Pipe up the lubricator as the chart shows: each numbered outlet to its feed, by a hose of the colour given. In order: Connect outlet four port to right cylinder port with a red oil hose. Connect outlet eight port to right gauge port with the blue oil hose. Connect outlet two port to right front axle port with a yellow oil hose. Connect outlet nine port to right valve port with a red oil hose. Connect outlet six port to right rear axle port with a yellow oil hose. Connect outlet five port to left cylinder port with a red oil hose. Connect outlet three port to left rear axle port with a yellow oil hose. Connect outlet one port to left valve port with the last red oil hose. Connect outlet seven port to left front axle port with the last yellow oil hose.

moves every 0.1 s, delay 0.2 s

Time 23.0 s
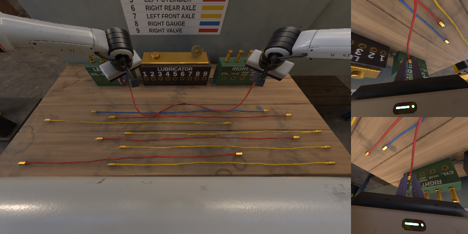C557 R595598365535582545421499562014e618517282 L444598363467583545424504436014e406518294 E500557

R476505503500482500500 L542506504501518497500
R476505503500482500500 L542506503501518498500
R475506503500482501500 L543506503501518498500
R476506503500483501500 L543505503501518498500e514502506
R477507504500483501500 L543506504502518498500
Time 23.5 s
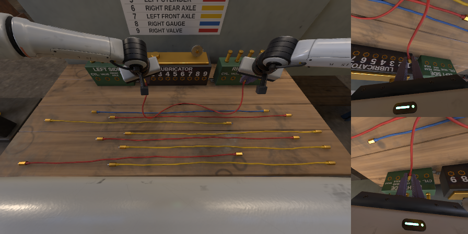C557 R580601367515582555404499529014e620520280 L470602365489582556405509469014e413521298 E500557

R478509505500484501500 L541508506502517497500
R480512507500485500500 L536513508501515498500
R484517512500489500500 L524517513501510499500
R491521517500493501500 L512521517501505499500
R496519518 L504519518500502499500
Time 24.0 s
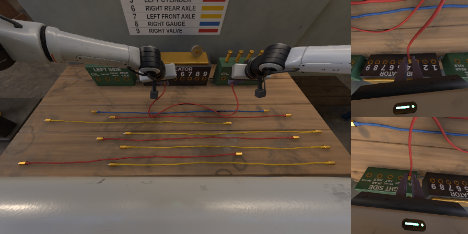C557 R569607370500582557400498502014e619522282 L489607369507581558401512496014e420524301 E500557

R499514518 L500514517
R500507517 L499508517
R499502515e489499509 L500503515
R500500509 L500500509
hold
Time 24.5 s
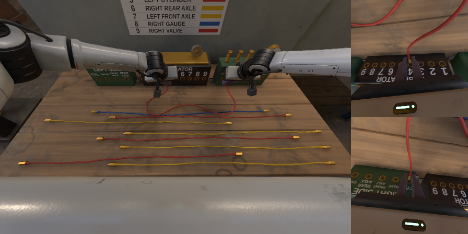C557 R568614380497582557400497498014e613527288 L491615378509581557401513499014e425531303 E500557

L500499500
hold
hold
hold
hold
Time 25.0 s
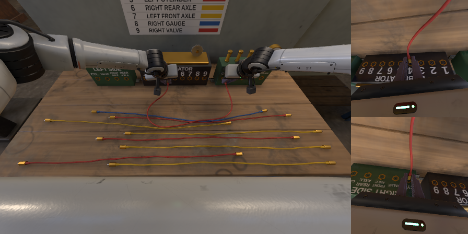C557 R568614381497582557400497498014e611526289 L491614380509581558401513498014e426531303 E500557

R500501502500500499500 L499500502500501500500
R499502504 L499501504500502500500
R499502505 L499501505500502500500
R499501505 L500501505
R500500505 L500500505
R500499507 L500499506
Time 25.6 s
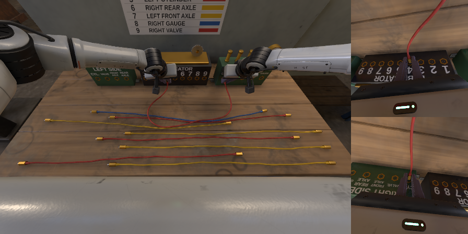C557 R567615383498582557400498498014e610526290 L491615382511581557401513501014e426531303 E500557

R500499508 L500499508
R500499509 L500499509
R500499511 L500499511
R500498513 L500499512
R500497514 L500498514502500500500
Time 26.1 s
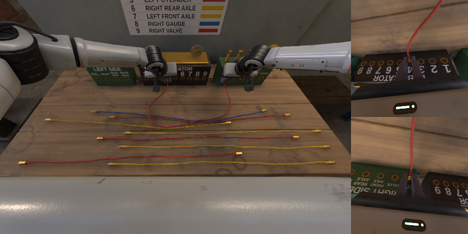C557 R567615385498583556400498498014e608527292 L491615383511582556401512501014e427532304 E500557

R500496516 L500498515
L500498513
hold
hold
hold
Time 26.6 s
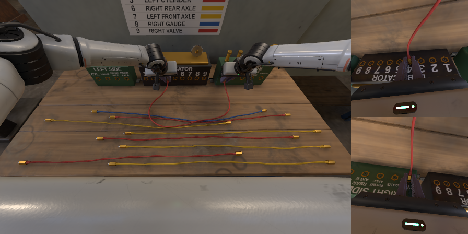C557 R567615386498584554400498498014e607527293 L491615385510583555401512501014e429533305 E500557

R500497510 L500498508
R500497506 L500499504
R500498501 L500500501
R500499498 L500500498
R499499497 L500500498
L500500498
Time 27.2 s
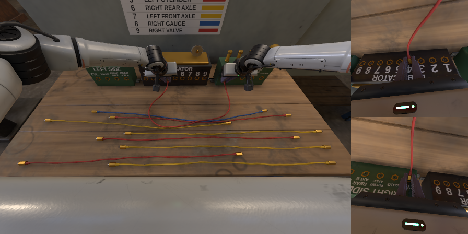C557 R567615384498582557400498498014e609527291 L491615384510581557401512501014e427532303 E500557

hold
hold
R500499493
R500499489
R500499492
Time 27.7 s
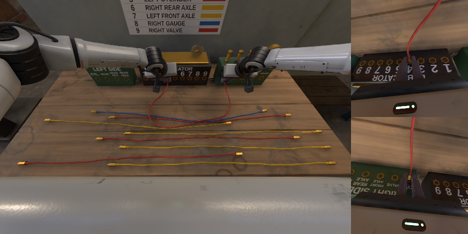C557 R567615384498582557400498498014e609527291 L491615384511581558401512501014e427532303 E500557

L500500497
hold
hold
R500499501497500500500
R500499503494500500500
R500499504493500500500
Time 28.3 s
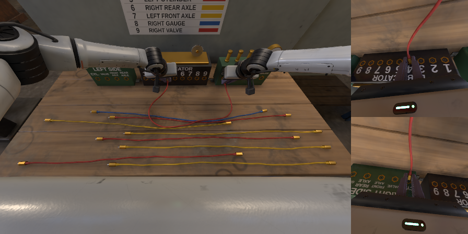C557 R567615381498582557400498498014e611526289 L491615384511581558401512501014e427532303 E500557

R500499503494500500500
R500499503
R500498505
R499498506
R500498507500500500500
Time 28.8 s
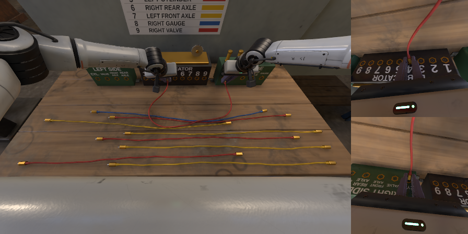C557 R568615383497587549400498498014e607526292 L491615384511581558401512501014e427532303 E500557

R500498508
R500498510
R500498511
R500497513
R500497515
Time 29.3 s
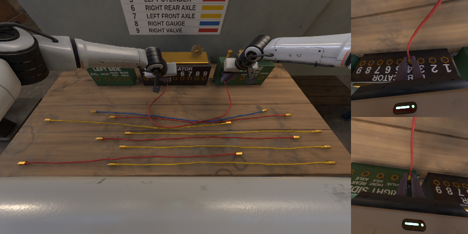C557 R567615385498588547400498498014e605527294 L491615384511581558401512501014e427532304 E500557

R500496513
R500496514
hold
hold
hold
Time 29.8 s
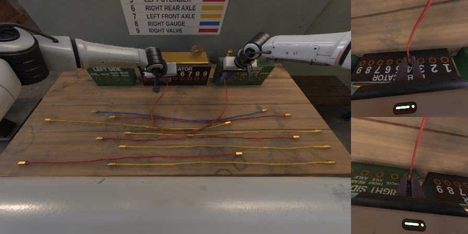C557 R567615387498589545400498498014e603527295 L490615384511581558401512501014e427532304 E500557

R500497508
R500498505
R500499501e503495498
R499500498
R499500497
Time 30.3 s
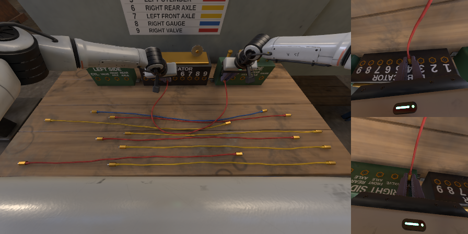C557 R567615386498588547400498498014e604526294 L491615384511581558401512501014e427532303 E500557

hold
hold
R499500497499500500510 L500501498499500500510
hold
hold
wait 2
